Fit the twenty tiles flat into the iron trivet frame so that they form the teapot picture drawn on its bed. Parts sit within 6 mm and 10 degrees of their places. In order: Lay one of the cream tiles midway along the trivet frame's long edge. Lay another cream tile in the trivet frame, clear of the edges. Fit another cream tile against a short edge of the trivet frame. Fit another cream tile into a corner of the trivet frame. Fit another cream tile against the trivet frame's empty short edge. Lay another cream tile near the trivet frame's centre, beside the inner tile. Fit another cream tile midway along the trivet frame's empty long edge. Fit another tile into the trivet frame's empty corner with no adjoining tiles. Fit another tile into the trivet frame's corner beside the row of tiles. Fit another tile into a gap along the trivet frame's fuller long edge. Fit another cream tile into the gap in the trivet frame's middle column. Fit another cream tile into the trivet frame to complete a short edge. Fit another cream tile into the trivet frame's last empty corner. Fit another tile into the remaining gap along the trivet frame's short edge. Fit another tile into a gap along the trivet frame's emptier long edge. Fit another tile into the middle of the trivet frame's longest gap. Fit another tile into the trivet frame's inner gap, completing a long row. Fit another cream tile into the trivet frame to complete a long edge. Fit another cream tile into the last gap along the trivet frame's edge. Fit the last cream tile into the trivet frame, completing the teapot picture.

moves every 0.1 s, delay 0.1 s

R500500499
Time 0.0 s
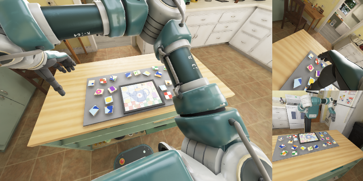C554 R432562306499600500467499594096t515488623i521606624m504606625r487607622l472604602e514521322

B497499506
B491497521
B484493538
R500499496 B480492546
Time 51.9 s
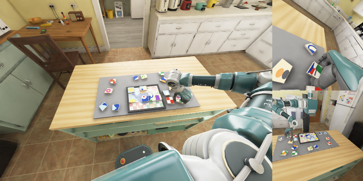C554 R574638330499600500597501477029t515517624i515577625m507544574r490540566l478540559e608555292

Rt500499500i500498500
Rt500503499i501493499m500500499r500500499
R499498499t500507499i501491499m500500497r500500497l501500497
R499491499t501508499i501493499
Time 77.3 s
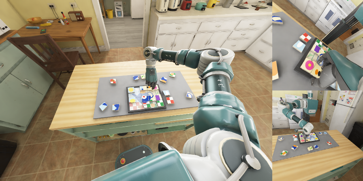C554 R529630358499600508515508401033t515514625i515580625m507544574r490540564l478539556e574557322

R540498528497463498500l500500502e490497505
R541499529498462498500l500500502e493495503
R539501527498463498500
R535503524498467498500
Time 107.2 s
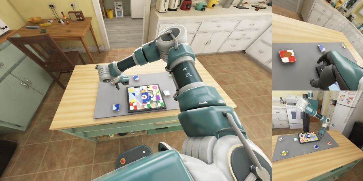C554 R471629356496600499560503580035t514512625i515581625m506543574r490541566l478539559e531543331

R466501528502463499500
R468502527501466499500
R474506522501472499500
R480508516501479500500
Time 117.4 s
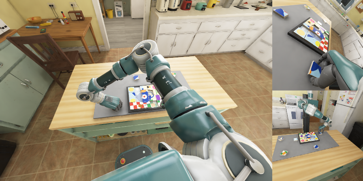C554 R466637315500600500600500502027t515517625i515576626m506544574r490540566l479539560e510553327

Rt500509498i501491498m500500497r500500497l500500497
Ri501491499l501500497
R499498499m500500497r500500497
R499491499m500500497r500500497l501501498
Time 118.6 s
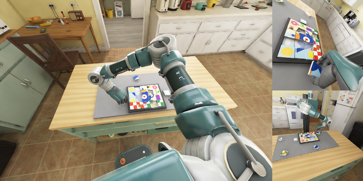C554 R478629324499600500589501455024t515520624i515574625m506544565r490541558l479541552e525550330

R532500521500536500500
R532499521500536500500e542501499
R532499520500536500500t501508499r500501499l500500499
R531500519500534500500
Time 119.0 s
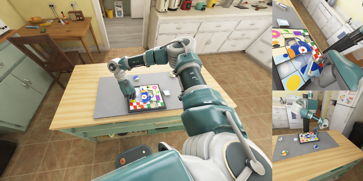C554 R491630333499600500556501417025t515520625i515574625m506545563r490542557l478542552e543553331

R528502517500531499500
R522501514501524500500
R515501509501517500500
R507501504500509500500
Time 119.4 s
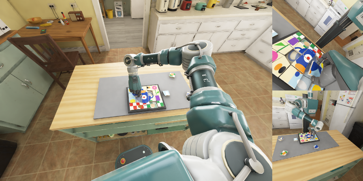C554 R502631340499600501519501402025t515520625i515574625m506545563r490542556l478541551e558554329

R502500501
hold
hold
R499501498
R499504498
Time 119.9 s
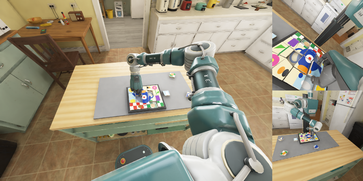C554 R503631341499600500514500401025t515520625i515574625m506545563r490542556l478541551e560554328

R499507499
R499509499
R499509499
R500507498
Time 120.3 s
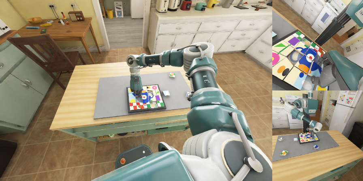C554 R503634341499600500514500401025t515520625i515574625m506545563r490542556l478541551e560556328

R500504499
hold
hold
hold
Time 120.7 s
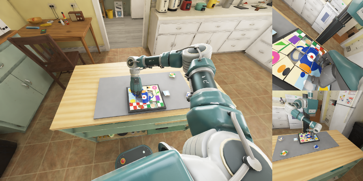C554 R503636341499600500514500401025t515520624i515575625m506545563r490542556l478541551e559557328

Rt500504499i500496499
Rt500499500i500499500
Ri500501500
Rt500498500i500502500
Rt500498500i500502500
Rt500498500
R499496498t500498500m500499503r500499502l500499501
R499489498m500500506r500497503l501497503
R499484499m500500506r500498506l501498505
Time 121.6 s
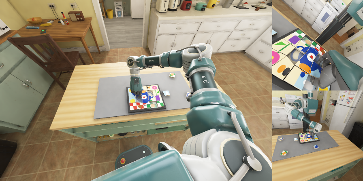C554 R503635341499600500514500401029t515516624i515577625m506544565r490542557l478541551e559557328

R500485499m500500506
R500490499m500499505r500500503
R500495499m500499504r500500502l500500502
Rr500500502
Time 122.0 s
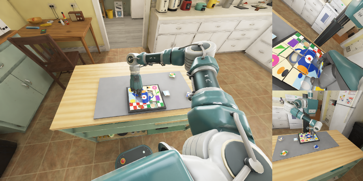C554 R503630341499600500514500401029t515516624i515577625m506544572r490540562l478539556e560554328

Rr500500502
Rm500500501r500500502l501500502
Ri500501500
Rt500493501i500508501
Rt500483501i500518501
Rt500477500i500523499r500500501
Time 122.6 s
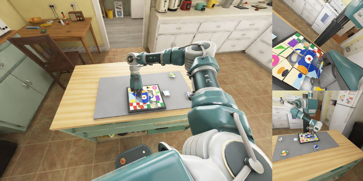C554 R503630341499600500514500401035t515512625i515582626m506543574r490540565l479539559e560554328

Rt500479497i500519497
Rl500500501
hold
Rt500498500
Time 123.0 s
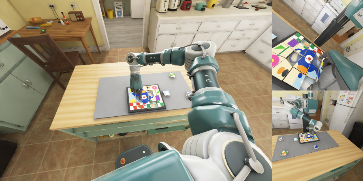C554 R503630341499600500514500401070t515489623i515605624m506543574r490540566l479539559e560554328

Rt500499500
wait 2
R511504498500508500500t500508502i500491502
R524508498500517500500t500514502i500485502
R540508498500526500500t500515500i500484497e545500483
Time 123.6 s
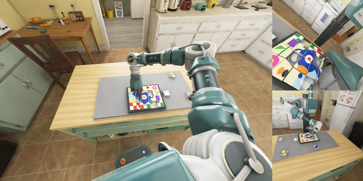C554 R504631341499600500510500401069t515489623i515603624m506543574r490540566l479539560e562554327

R549504498500533500500t500512496i500488492
R555500497500538500500t500509490i500489485
R558499497500540500500t501511484i501490486
R559499497500540500500t501509486i501497492
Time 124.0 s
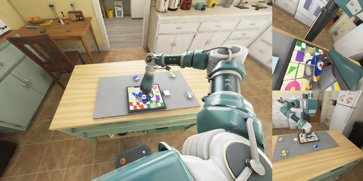C554 R522632340499600500467500406041t515507620i515583617m506543574r490540566l479539560e584553317

R559500498500540500500i501497496
R558499498500540500500t499500500i500501500
R558499497500541499500t499502500i500497498m500500498r500500498l500500499
R558499496500541499500t500501500i500500499m500501500r500501500l501500500
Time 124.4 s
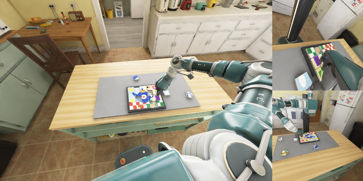C554 R546632340499600500421499439029t516516607i516577608m506543574r490540566l479539560e605554296

R559500497500540500500t500504498i500497499m500500499r500500499l500500499
R559500497500540500500t501505498i501496499m500500497r500500497l501500497
R558500497500540499500t500501499i500500501m500500501r500500501l500500501
R555501497500538499500i500501501l500500501e511504453
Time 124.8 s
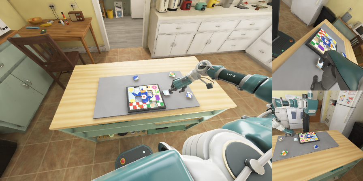C554 R570632340499600500400499492025t516519607i516575607m506543573r490540565l479539558e617555273

R550504497501534500500t500498500r500500502e507506462
R539507498501527500500
R527509498500520499500
R513507499500510499500
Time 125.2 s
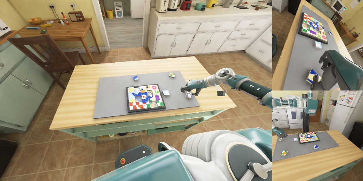C554 R590634339499600501408498539026t516518606i516575608m506544574r490540566l479539559e620557257

R504502500
hold
R499499499500500500500
R499500499
R499504499
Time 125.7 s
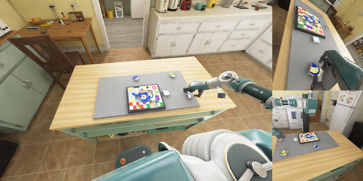C554 R594636339499600501412499548026t516518606i516575608m506544574r490540566l478539559e620557255

R499508499
R499510499
R499508499t500502500i500497500
R499505499t501508500i500495500
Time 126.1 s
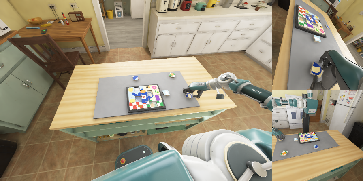C554 R594639339499600500412499548026t516518606i516575608m506544574r490540566l479539559e620557256

Rt501509500
Rt501503500i501495500
Rt500496500i500499500
Rt500498499i501497499m500500499r500500499
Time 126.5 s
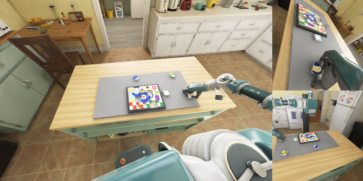C554 R594641339499600500412499548019t517524607i517572608m506544574r490540566l478539559e620557257

Rt500500499i501497498m500500497r500500497l501500497
Rt500504499i501495498
Ri500495499m500500497r500500497
Rt500504499m500500497r500500497l501501497
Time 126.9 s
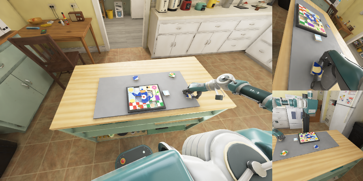C554 R594641339499600500412499548020t517522606i518569607m506544572r490540564l479539557e620557257

R499498500m500500497
R499491500m500500497r500500497
R497483500m500500497r500500497l500500498
R486481499500497499500
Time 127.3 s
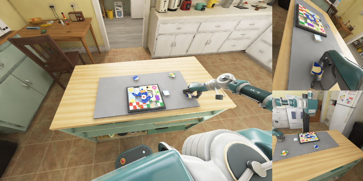C554 R594639339499600501412499548019t517522607i517570608m506544568r490540560l479540554e620557257

R474484500500494499500i501494498m500500497r500501498l500500498
R459489502500491500500e499500510
R449494502500488500500m500500497r499501498l500501499e497502519
R442498503500487500500e496501526
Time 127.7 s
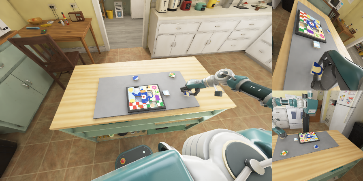C554 R585633340500600501409500541019t517522607i517570608m506544565r491541558l479540552e620556257

R439499503500486500500
R438500502500486501500m500501499r500502499l500501499
R438499502500486501500
R438499502500486500500
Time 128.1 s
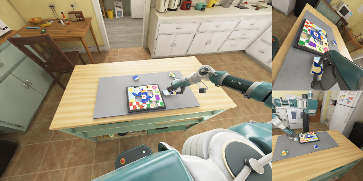C554 R561632341500600500403500523019t517522607i517570608m506544563r490541556l478541551e618555270

R438500502500486500500
R441500502501487500500
R447500502501488501500e478498540
R459501500500490501500e481496533
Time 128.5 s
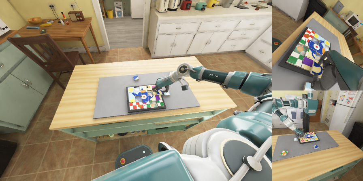C554 R537632342500600500400500503020t517522607i517570608m506545563r490543556l478542551e611555287

R471501500500493500500
R485501499
R494499498
hold
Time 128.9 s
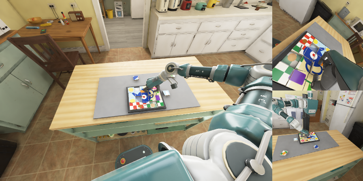C554 R524633342500600500400500493020t517522607i517570608m506545563r490543556l478542551e605554297

hold
R499500499
R499501500498500500500
R499503499497500501500
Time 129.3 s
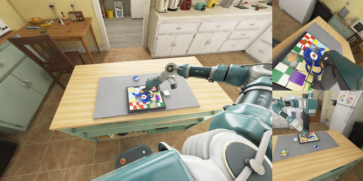C554 R524633342500600500400500493020t517522607i517570608m506545563r490543556l478542551e604554297

R499504499
R499505499499500500500
R499505499
R500506498
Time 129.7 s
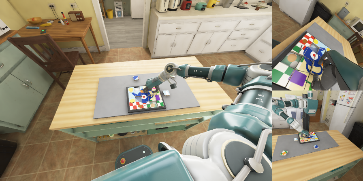C554 R524635342499600497400499493020t517522607i517570608m506545563r490543556l478542551e603555299

R500504498
hold
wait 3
R499499500
Rt499503499i501496499
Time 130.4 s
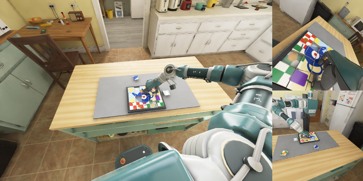C554 R524637342499600497400499493020t517522607i517570608m506545563r490543556l478542551e603555299

Rt499501500i500498500
Rt500499500i500501500
Rt500498500
Rt500497500i499503500
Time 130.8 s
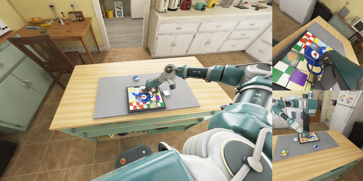C554 R524637342499600497400499493020t516522607i517570608m506545563r490543556l478542551e603555299

Rt500498500i499504500m500499504r500500503l500499503
R499500499m500499506r500499504
Rm500500506r500498507l501498506
R499499499m500500506
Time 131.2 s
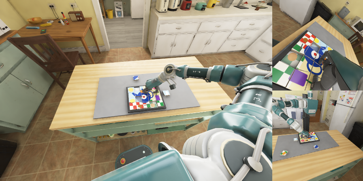C554 R524637342499600497400499493024t517520607i516574608m506544566r490542558l478541553e603555299

R499495499m500500505r500499505l500500503
R501491500t500498500i500502500r500500502l500500502
R509489507500502500500t499494502i499506502m500500502r500500502l500500502
R518489515500505500500
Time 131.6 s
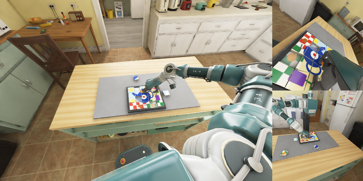C554 R524635342499600497400499493025t517519607i516574608m506544573r490540565l478540558e603555299

R529492526501509499500i499503501m500500501
R537495533501511499500i500501500
R542498538501512499500
R544499540501512500500
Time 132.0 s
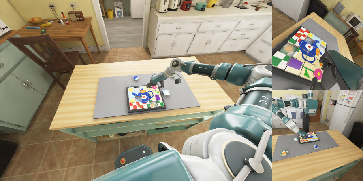C554 R534632352499600498400499504033t516514609i515579610m506544574r490541566l478539559e605555296

R544499541501512500500
R544499541501513499500
R544499540501513499500
R544499540502512499500e489502514
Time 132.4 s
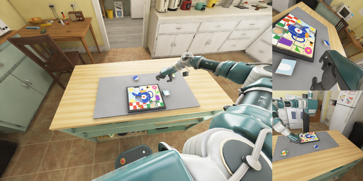C554 R552632369499600498402499521033t516514609i516580610m506544574r490541566l478539559e604556297

R542502538502512499500e485503518
R538504535502511499500
R530507526501509499500
R521508518501506499500
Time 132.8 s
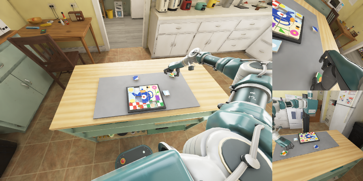C554 R570633386499600500407499537033t516514609i516580610m506544574r490541566l478539559e599557303

R510505508
R503502502501501500500
hold
hold
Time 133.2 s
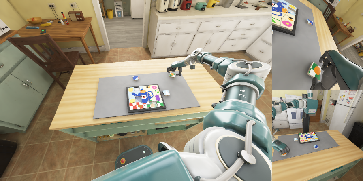C554 R576636391499600501409499542033t516514609i516580610m506544574r490541566l478539559e595560307

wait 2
R499498498
hold
R499498498
hold
